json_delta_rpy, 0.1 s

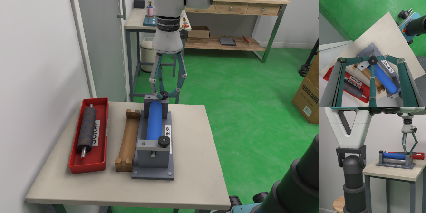R 465 -236 112, 0 0 -100, -22 98 0, 22, tips 0 -17 198, 14 10 199, -16 9 199. Camera 569 295 468, -14 -79 -60, -99 14 3

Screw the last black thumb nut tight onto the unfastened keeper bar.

{"arm": {"rotation": {"roll": 0.0, "pitch": 0.0, "yaw": -11.9}, "grip": 0.16}}
